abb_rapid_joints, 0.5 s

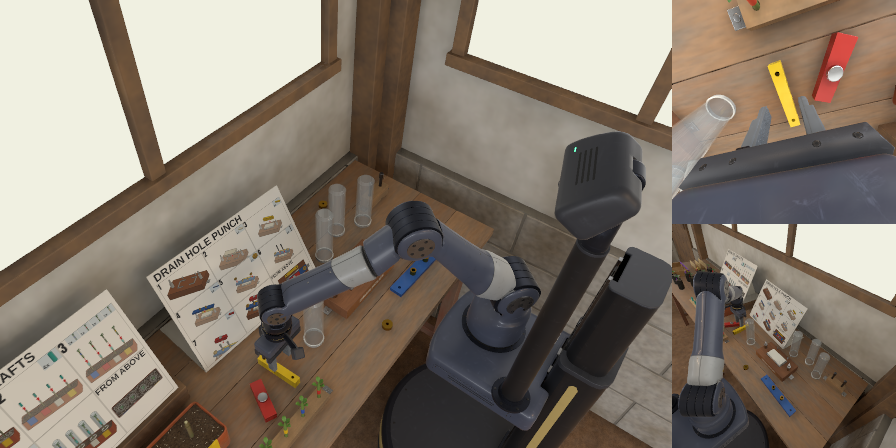R joints -49 52 64 0 63 47, 426 425 77, 0 1 -100, -3 100 1, 42. Torso joints 475. Base. Camera -73 888 1267, 41 -55 -73, -79 -61 2
MoveAbsJ [-49.1,52.3,63.9,0.3,63.3,47.0], vmax, fine, tool0;
g_MoveTo 42.1;
Set_torso [475.2];
Set_base [0.0,0.0,0.0];

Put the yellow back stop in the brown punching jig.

MoveAbsJ [-48.8,55.7,63.3,0.3,60.6,46.1], vmax, fine, tool0;
